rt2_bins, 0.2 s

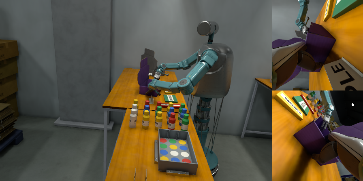R 496 -78 23, 29 22 -93, 5 97 25, 20, tips 16 33 123, 21 68 125, 4 68 125. L 511 165 21, 54 -23 -81, 4 97 -25, 6, tips 14 -37 123, 21 -57 124, 5 -59 125. Base. Camera 172 1833 658, 24 -91 -34, -96 -27 6

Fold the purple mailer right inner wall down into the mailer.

0 128 128 128 128 128 128 250 128 128 127 128 128 128 128 128 128 128 128 128 128 128 128 255 128 128 128 128 128 128 128 128 128 128 128 128
